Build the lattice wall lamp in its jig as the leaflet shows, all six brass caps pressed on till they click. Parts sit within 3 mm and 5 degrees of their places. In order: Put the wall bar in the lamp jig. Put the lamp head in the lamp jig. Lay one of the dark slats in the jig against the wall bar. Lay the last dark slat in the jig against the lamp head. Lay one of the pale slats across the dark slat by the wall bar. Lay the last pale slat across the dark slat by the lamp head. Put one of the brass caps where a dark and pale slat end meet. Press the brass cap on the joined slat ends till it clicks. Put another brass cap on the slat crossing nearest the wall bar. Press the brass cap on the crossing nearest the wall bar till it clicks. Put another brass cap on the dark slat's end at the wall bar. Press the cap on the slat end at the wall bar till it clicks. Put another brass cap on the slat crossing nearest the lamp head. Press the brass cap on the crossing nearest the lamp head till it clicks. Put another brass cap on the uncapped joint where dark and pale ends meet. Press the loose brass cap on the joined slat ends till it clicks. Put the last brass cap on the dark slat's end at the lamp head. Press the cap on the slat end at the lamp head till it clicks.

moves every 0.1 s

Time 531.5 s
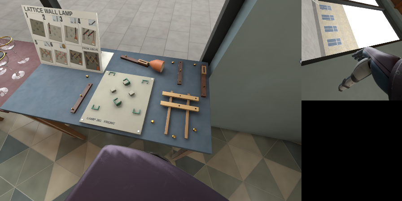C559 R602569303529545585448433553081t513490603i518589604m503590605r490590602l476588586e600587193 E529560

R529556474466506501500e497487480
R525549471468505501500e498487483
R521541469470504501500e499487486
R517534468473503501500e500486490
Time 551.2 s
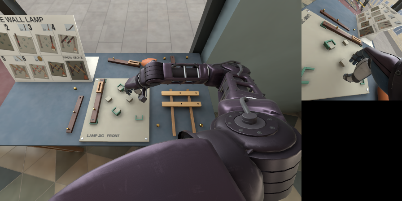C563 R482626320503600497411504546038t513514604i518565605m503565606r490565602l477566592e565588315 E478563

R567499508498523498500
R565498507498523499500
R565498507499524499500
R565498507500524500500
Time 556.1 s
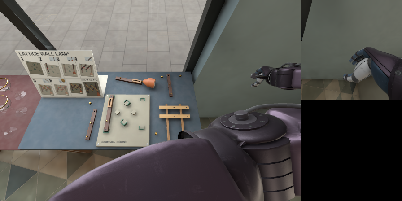C563 R618621336510599510545487588038t513514604i518565605m503565606r490565602l477566592e605530267 E478563

R498489501e501489503
Re500496503
R499499500
hold
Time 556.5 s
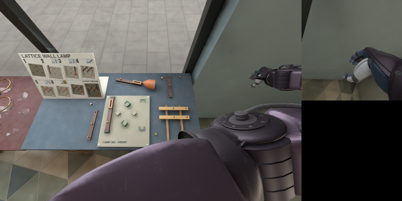C563 R618623336510599510545487588038t513514604i518565605m503565606r490565602l477566592e605532267 E478563

hold
hold
B501502501
B505506503
B510513506
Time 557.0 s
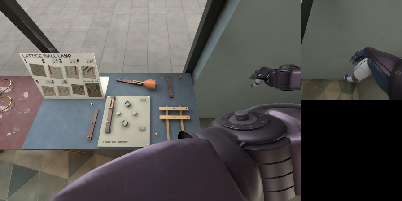C563 R618623336510599510546487588038t513514604i518565605m503565606r490565602l477566592e604531268 E478563

B516521509
B521528512
B526533514
B530538517
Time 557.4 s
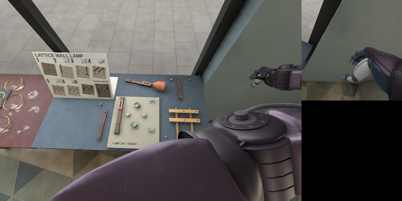C563 R618623336510599510545487588038t513514604i518565605m503565606r490565602l477566592e605531268 E478563

B533544519
B536548521
B538550522
B540554523
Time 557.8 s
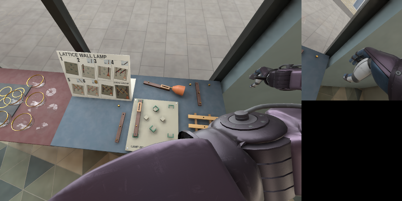C563 R618623336510599510545487588038t513514604i518565605m503565606r490565602l477566592e605531267 E478563

B541555523
B542555524
B541554523
B540553523
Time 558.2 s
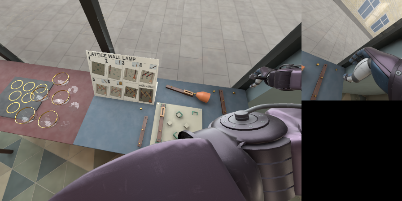C563 R618623336510599510545487588038t513514604i518565605m503565606r490565602l477566592e606531267 E478563

B538550522
B535546520
B532543518
B528537516
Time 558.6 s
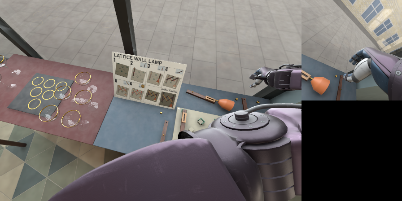C563 R619623336510599510545487588038t513514604i518565605m503565606r490565602l477566592e606531267 E478563

B524532514
B520526511
B515519508
B509512506
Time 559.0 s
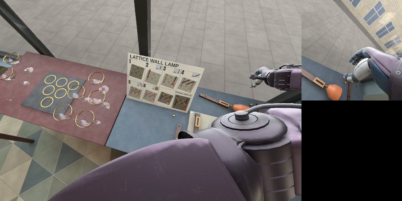C563 R619623336510599510545487588038t513514604i518565605m503565606r490565602l477566592e607531267 E478563

B504505503
hold
hold
hold
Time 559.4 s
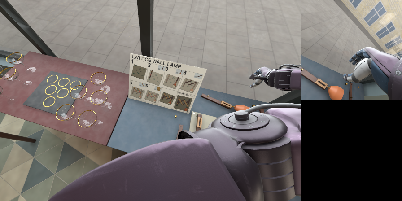C563 R618623336510599510546487588038t513514604i518565605m503565606r490565602l477566592e605532268 E478563

hold
hold
hold
hold
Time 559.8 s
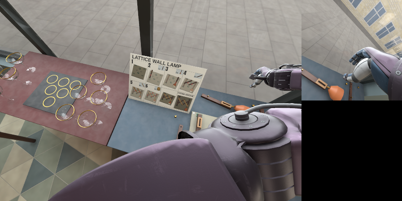C563 R618623336510599510545487588038t513514604i518565605m503565606r490565602l477566592e606531267 E478563

R500509500
R500520500499500501500
R501535500498501502500
R502549500497501502500
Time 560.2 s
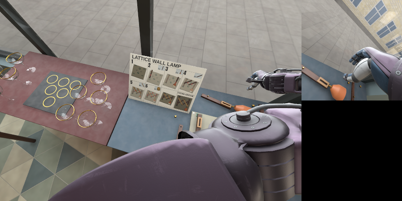C563 R619631336509599508546489588038t513514604i518565605m503565606r490565602l477566592e606537270 E478563

R503558500497501503500
R503559499497501504500
R503559499497501504500
R503557499497501503500
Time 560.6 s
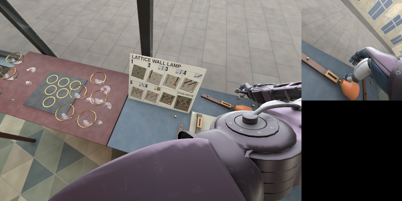C563 R620653336504600504547494588038t513514604i518565605m503565606r490565602l477566592e604554281 E478563

R503550500497500502500
R502542500497500501500e484539520
R501530499498501501500e490532507
R501520496e495523498
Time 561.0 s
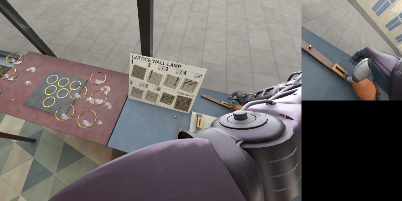C563 R622674335500600500548500588038t513514604i518565605m503565606r490565602l477566592e598570290 E478563

R500508498e498512498
Re500505498
hold
hold
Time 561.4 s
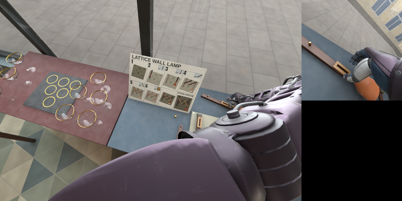C563 R622677335500600500548500588038t513514604i518565605m503565606r490565602l477566592e598572289 E478563

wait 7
R498499501
hold
hold
hold
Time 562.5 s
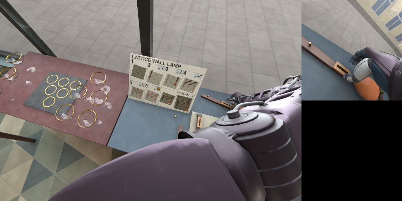C563 R622677335500600500548500588038t513514604i518565605m503565606r490565602l477566592e598572289 E478563

R498506500
R499513499
R499519499
R499521499
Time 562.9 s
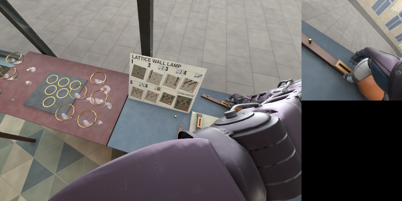C563 R622682335500600500548500588038t513514604i518565605m503565606r490565602l477566592e597578289 E478563

R499517499
R499510499
R499504499
hold
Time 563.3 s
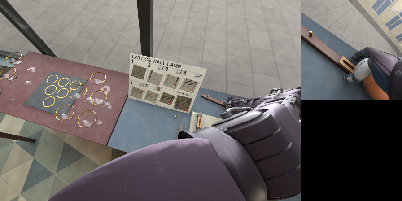C563 R622687335500600500548500588038t513514604i518565605m503565606r490565602l477566592e595585286 E478563

R498500500
hold
hold
Rt500505500i500495500m500494500r500495500l500496500
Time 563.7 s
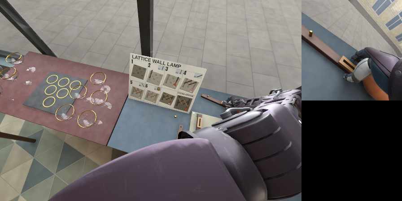C563 R622687335500600500548500588038t513514604i518564605m503565606r490565602l477566592e594585286 E478563

hold
Rt500505500i500495500m500494500r500495500l500496500
Rt500504500i500494500m500494500r500496500l500496500
Rt500504500i500494500m500494500r500496500l500495500
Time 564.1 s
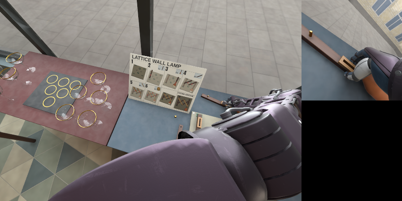C563 R622687335500600500548500588026t513519605i518558606m503557606r490559602l477561592e594585286 E478563

Rt500504500i500494500m500494500r500496500l500495500
Rt499500500i500494500m500499499r500496500l500495500
Rt500505499i500497499m500498499r500492500l500492500
Rt501515496i500494498m501496498
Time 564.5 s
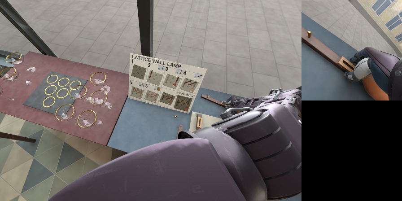C563 R622687335500600500548500588021t513520605i518553606m503554605r490553603l476553592e594585286 E478563

Rt502525492i499491496m501493498r500498499
R498499500500501500500t502526491i499489496r500496499
Ri499487495m500492497l500499500
Rr500496499
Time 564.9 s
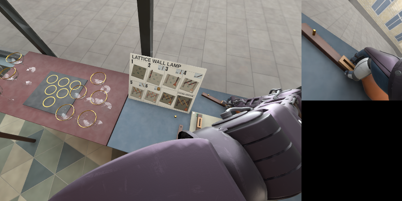C563 R622687335500600500549500587018t514523604i517554605m503553605r489552603l476550592e594585287 E478563

Rr501495498
hold
R498497499
R498489499500501500500i500487496r500497499
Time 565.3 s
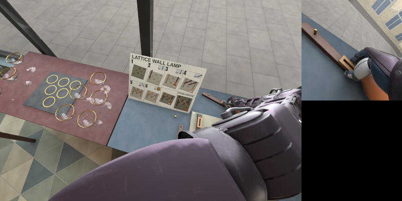C563 R622687335500600500549500587018t514522604i517554605m503553605r490552602l476549592e594585286 E478563

R498479498501503499500
R497469488501509498500e515463499
R495464473500516498500e517455495
R492472456499522497500t499523491
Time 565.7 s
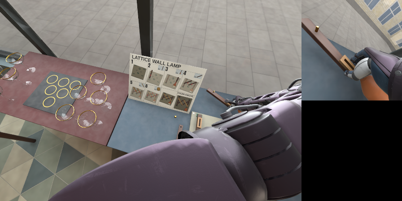C563 R621674327502600501563498578018t514523604i517554605m503553605r489552602l476549592e600571286 E478563

R490484446499525496500
R489494442499527496500
R490499442499528496500
R490500443498528496500
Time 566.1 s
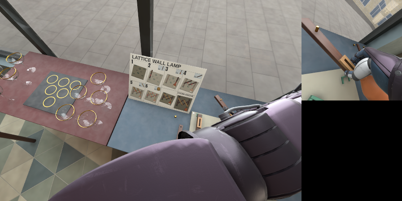C563 R617672304508600498588494548018t514523604i517554605m503553605r489552602l476549592e602564285 E478563

R490500447498527496500
R492500458498521497500
R494501472499514498500e501507495
R495501480499511498500t498523492e503506490
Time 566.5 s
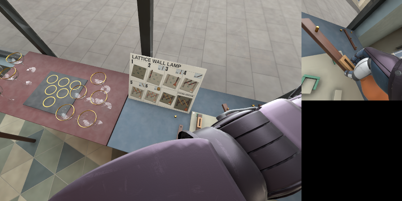C563 R615672288510599493597491523018t514523604i517554605m503553605r489552602l476549592e603566283 E478563

R496501481499510499500e504505487
R496500480499510499500e504505486
R495500477499511499500e505505482
R493500464498516498500e507508470
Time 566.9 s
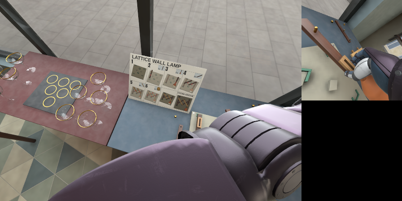C563 R613672278511599490599490507018t513522604i517554605m503553605r489552602l476549592e604568277 E478563

R492502452497521497500e507512461
R493505452497520497500e504514461
R493510462498515498500e501515466
R495513477499510499500
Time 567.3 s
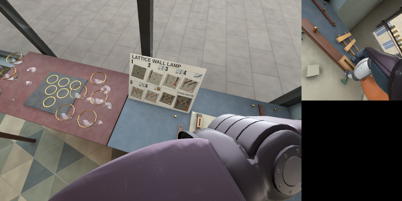C563 R611675260510598484597487482018t513522604i517554605m503553605r489552602l476549592e606574262 E478563

R497513490499506500500
R498507498
hold
hold
R499499500t498523492r501495498
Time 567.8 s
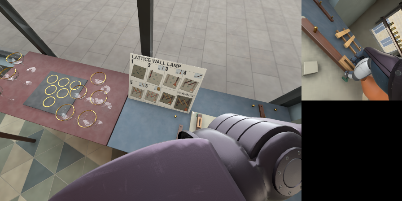C563 R610678259510598483597487478018t513522604i517554605m503553605r489552602l476549592e605577258 E478563

hold
hold
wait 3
R499500501
hold
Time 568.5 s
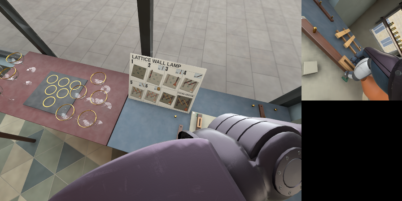C563 R610678259510598483597487479019t513522604i517553605m503553605r490552602l476549592e605577258 E478563

hold
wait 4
R500501501501500500500
R501503501502499500500
R501505500502499500500
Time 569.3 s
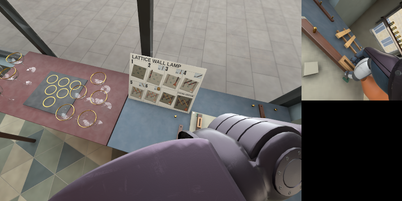C563 R611679259510598485597487479019t513522604i517553605m503553605r490552602l476549592e605578258 E478563

R500505500502499500500
R499505500
R499505501
R499503502
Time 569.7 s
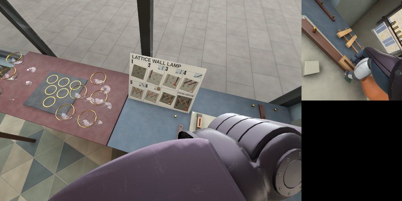C563 R611682259510599486597488479019t513522604i517553605m503553605r490552602l476549592e605580256 E478563

R499501502501500500500
R499502501
R499503501502500500500
R497502502
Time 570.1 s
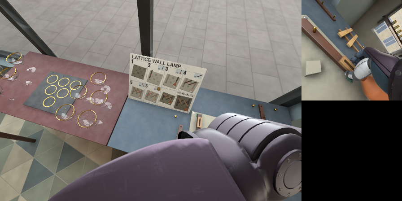C563 R611683259510599488597488479019t513522604i517553605m503553605r490552602l476549592e604581255 E478563

R496500502
R497500501501500504500
R500501500503500509500
R501502500503500510500
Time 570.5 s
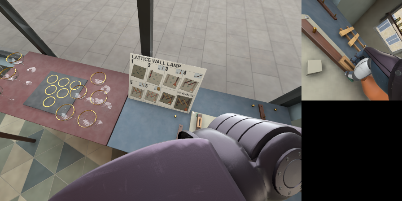C563 R611684259504600491598494479018t512522604i517553605m503553605r490552602l476549592e605579255 E478563

R501502500502499507500
R501501500501499504500
hold
hold
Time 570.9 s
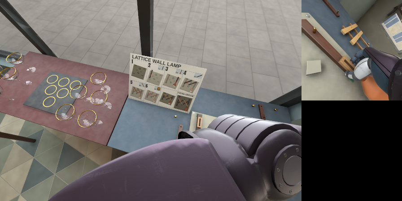C563 R612684259497600493598502480019t512522604i517553605m503553605r490552602l476549592e606577255 E478563

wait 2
Rt500512497i500494499m500496499r500498499
Rt500501500i500500501m500499500r500499500
Rt500498500i500502500m500502500r500502500l500502500
Rt500496500i500504500m500504500r500505500l500505500
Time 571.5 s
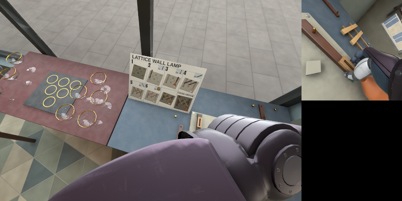C563 R612684259497600493598502480022t513520605i517555606m503554606r490553602l476550592e606577255 E478563

Rt500491499i500511499m500512499r500513500l500513500
Rm500510500r500510500
Rt500497500i500506500r500507500l500510500
Rl501506500
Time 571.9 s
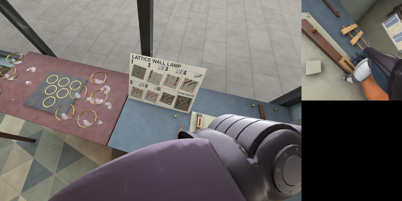C563 R612684259497600493598502480040t513512604i517565606m503565605r490564602l476564592e606577255 E478563

hold
Rt500501500
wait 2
R498500500e499502493
Re498504477
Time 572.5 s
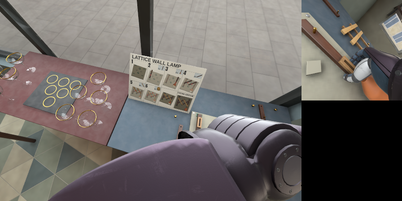C563 R611685259497600493598502480039t513514604i517565606m503565605r490565602l477566592e606577254 E478563

Re495507462
R499499500e490512455
Re484516451
Re480519455
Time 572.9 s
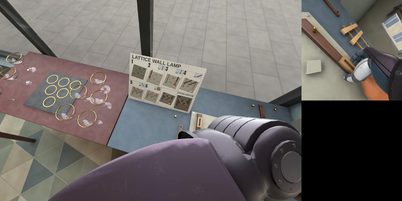C563 R611684259496600492598502480039t513514604i517565606m503565605r490565602l477566592e602582237 E478563

Re475522457
Re470525460
R499500501e466526465
Re462528470
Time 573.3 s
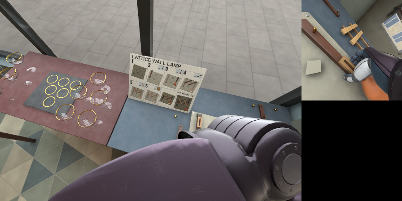C563 R611684259496600492598502480039t513514604i517565606m503565605r490565602l477566592e590591220 E478563

Re460529476
Re457530482
R499499500e455530488
Re458528494
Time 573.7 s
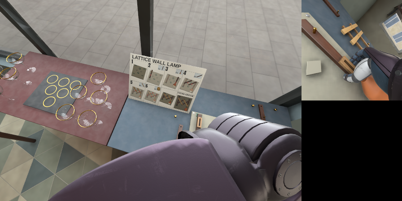C563 R612684260496600493598502479039t513514604i517565606m503565605r490565602l477566592e573604212 E478563

R498500500500500499500e473518499
Re489508501
hold
hold
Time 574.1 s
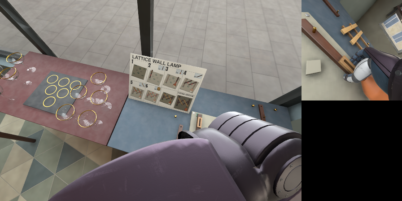C563 R612684259497600493598502479039t513514604i517565606m503565605r490565602l477566592e566608212 E478563

hold
R499489501500500500500t500496500i500504500m500504500r500505500l500505500
R499477502500499501500t500489500i500511500m500511500r500511500l500511499
R499461507501498503500t500490500
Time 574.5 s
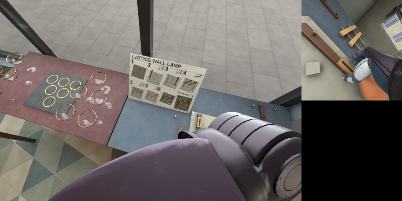C563 R612680260496600493598502480047t513510604i517569606m503569606r490570602l477572592e566606210 E478563

R499452515501497504500l500505499e523477492
R500458527501496504500e555458507
R499471536501496504500e576444528
R498480542500496503500e572447546
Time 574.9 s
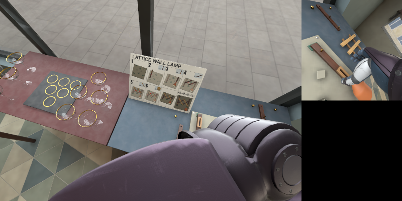C563 R612664268492600495599507484060t513503604i517576606m503575605r490576602l477577591e586591214 E478563

R496490551499495502500e553466560
R495495561500494500500e539480569
R495498564501494498500e526489570
R496498565503494495500e516494568
